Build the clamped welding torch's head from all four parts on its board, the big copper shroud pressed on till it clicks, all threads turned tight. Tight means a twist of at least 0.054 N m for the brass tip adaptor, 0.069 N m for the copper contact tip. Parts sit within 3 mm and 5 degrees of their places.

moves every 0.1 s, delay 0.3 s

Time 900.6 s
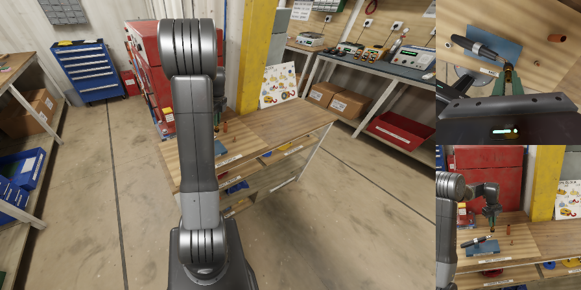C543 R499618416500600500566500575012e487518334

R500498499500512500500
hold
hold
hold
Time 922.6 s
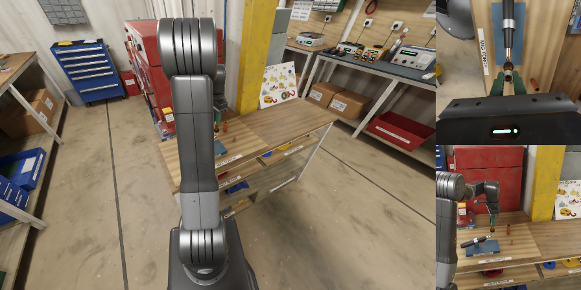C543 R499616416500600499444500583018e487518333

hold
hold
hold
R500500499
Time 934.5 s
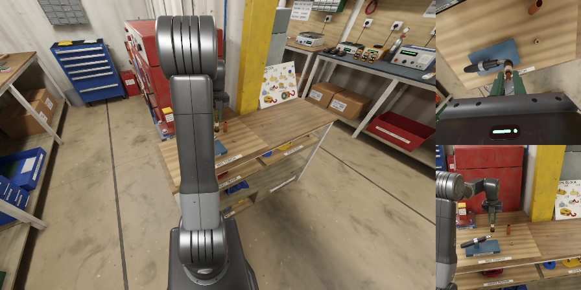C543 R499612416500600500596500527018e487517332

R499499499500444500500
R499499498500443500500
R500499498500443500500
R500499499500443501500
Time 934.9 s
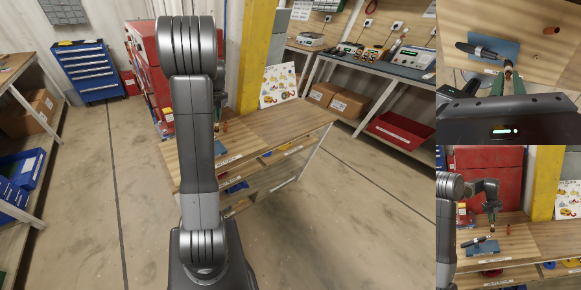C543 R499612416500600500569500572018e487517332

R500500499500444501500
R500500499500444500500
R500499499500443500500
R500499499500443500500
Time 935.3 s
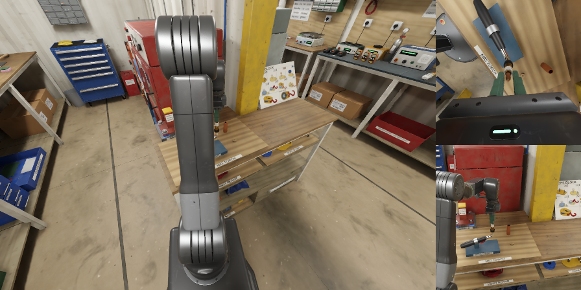C543 R499612416500600500482500598018e487517332

R500499498500444500500
R500499498500444500500
R500499499500443500500
R500500499500443500500
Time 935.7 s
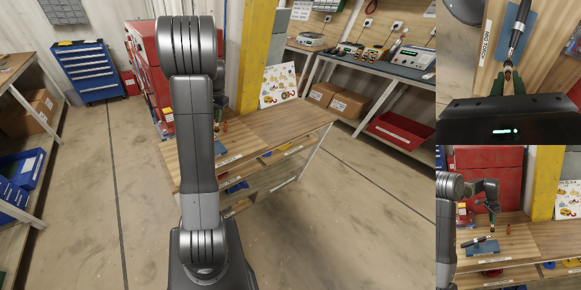C543 R499612416500600500415500553018e487517332

R500500499500444500500
R500499499500444500500
R500499499500443500500
R500499498500443500500
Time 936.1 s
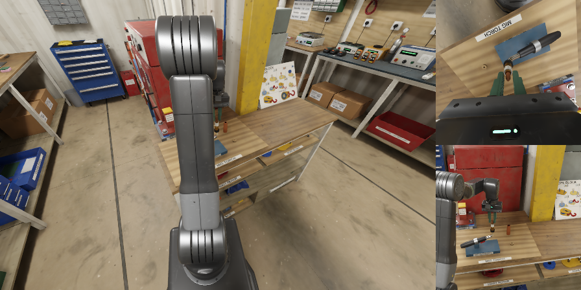C543 R499612416500600500404500472018e487517332

R500499498500444500500
R500499499500444500500
R500499499500443500500
R500499499500443500500
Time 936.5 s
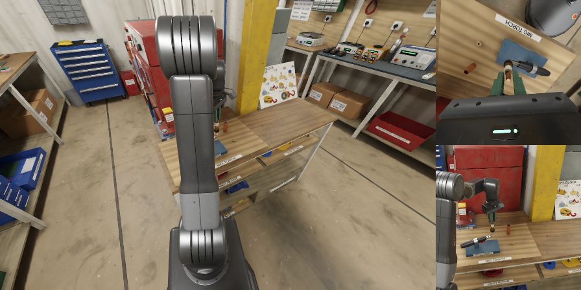C543 R499612416500600500456500410018e487517332

R500499498500443500500
R500500499500444500500
R500500499500444500500
R500499499500443500500
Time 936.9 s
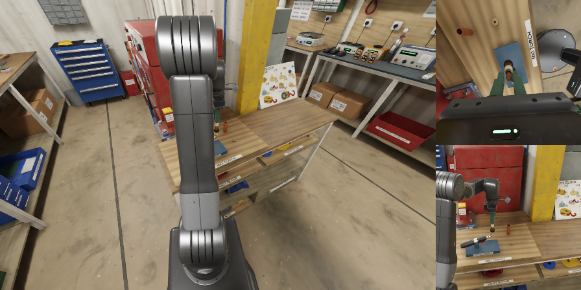C543 R499612416500600500538500407018e487517332

R500499498500448501482
R500499498500470501500
R500499499500494500500
R500499499500512500500
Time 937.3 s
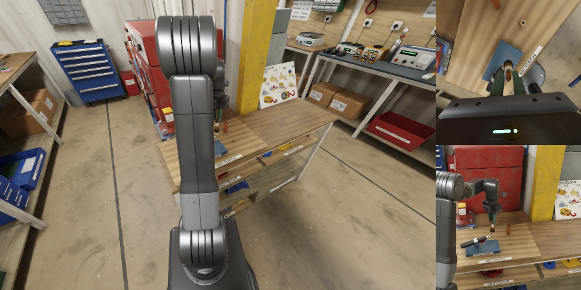C543 R499612416500600500594499466018e487517332

R500499499500524500500
R500499499500538500500
R500499499500549499500
R500499499500553499500
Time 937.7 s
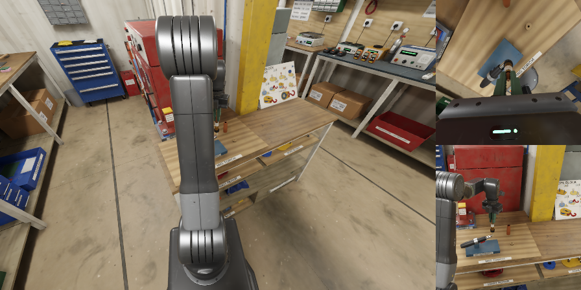C543 R499612416500600500595500469008e487517332

R500499499500554500500
R500499499500554500500
R500499499500554499500
R500499499500554499500
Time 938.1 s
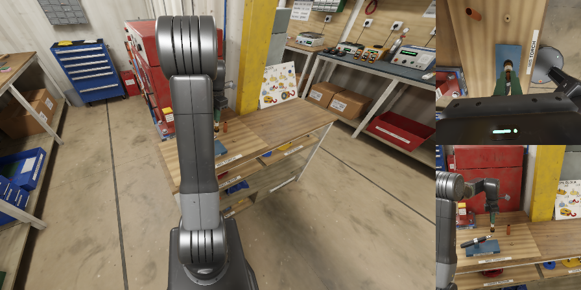C543 R499612416500600500552500415008e487517332

R500499499500554500500
R500499499500554500500
R500499499500554500500
R500499499500554500500
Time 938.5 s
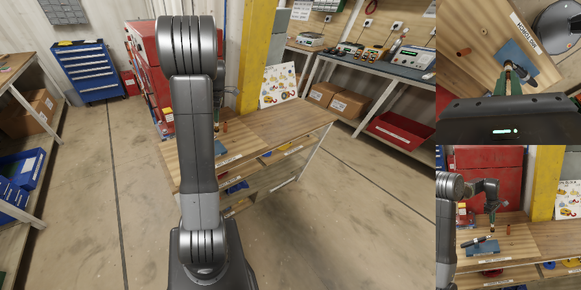C543 R499612416500600500485500401008e487517332

R500499499500554500500
R500499499500554500500
R500499499500554500500
R500499499500555500500
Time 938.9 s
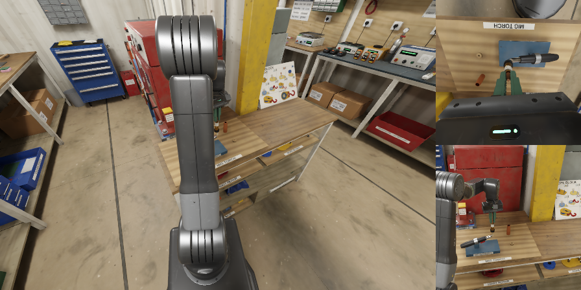C543 R499612416500600500413500450008e487517331

R499499499500555500500
R499499499500554500500
R500499499500554500500
R500499499500554500500
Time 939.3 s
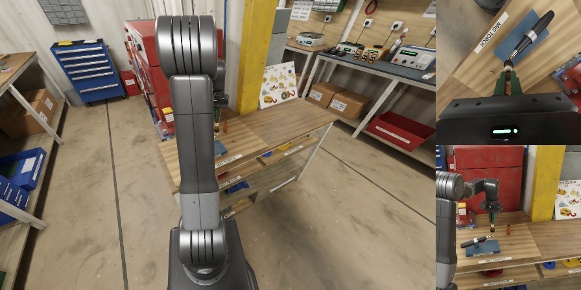C543 R499612416500600500404500528008e487517332

R500499499500554500500
R499499499500554500500
R499499499500554500500
R499499499500554500500
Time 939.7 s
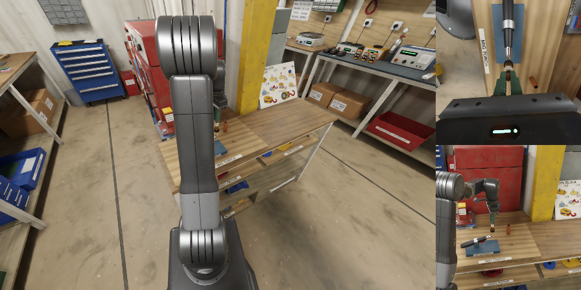C543 R499612416500600500453500588008e487517332

R500499499500554500500
R500499499500554500500
R500499499500554500500
R499499499500554500500
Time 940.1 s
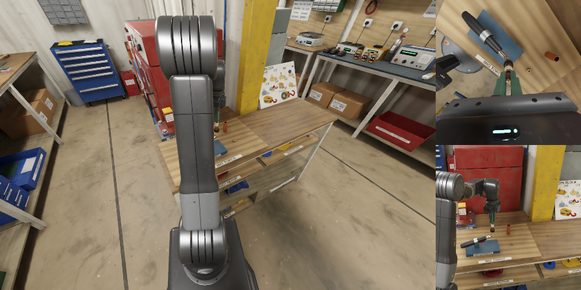C543 R499612416500600500531500595008e487517332

R499499499500551500510
R500499499500532500500
R500498499500512500500
hold
